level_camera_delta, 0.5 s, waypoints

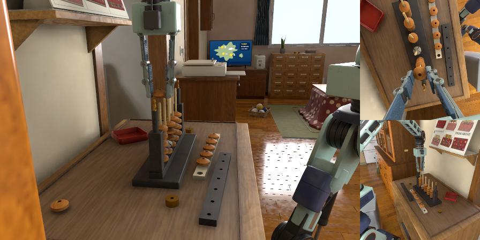R -49 113 672, 0 100 1, 99 0 -16, 33. Base. Camera 339, 0 27 96, 100 2 0

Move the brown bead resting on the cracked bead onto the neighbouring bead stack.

R499505495500500500493 B500500500
